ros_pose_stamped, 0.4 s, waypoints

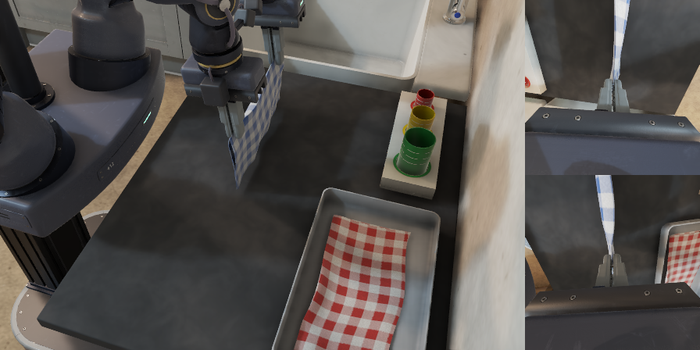R 400 -36 136, 13 0 -99, 99 -2 13, 2. L 403 171 136, 13 0 -99, -99 1 -13, 2. Base. Camera 630 -592 676, -21 65 -73, 95 31 0
right_pose: {position: {x: 0.4002, y: -0.0355, z: 0.1359}, orientation: {x: 0.711, y: 0.700, z: 0.048, w: 0.047}}
right_gripper: {position: 0.0023}
left_pose: {position: {x: 0.4032, y: 0.1708, z: 0.1361}, orientation: {x: -0.702, y: 0.709, z: -0.047, w: 0.048}}
left_gripper: {position: 0.0025}
base: {forward: 0.0000, left: 0.0000, turn_left: 0.000}

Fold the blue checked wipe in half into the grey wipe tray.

right_pose: {position: {x: 0.4467, y: -0.1258, z: 0.1484}, orientation: {x: 0.703, y: 0.699, z: 0.094, w: 0.094}}
right_gripper: {position: 0.0000}
left_pose: {position: {x: 0.4472, y: 0.0807, z: 0.1487}, orientation: {x: -0.697, y: 0.704, z: -0.094, w: 0.093}}
left_gripper: {position: 0.0000}
base: {forward: 0.0000, left: -0.0001, turn_left: 0.000}
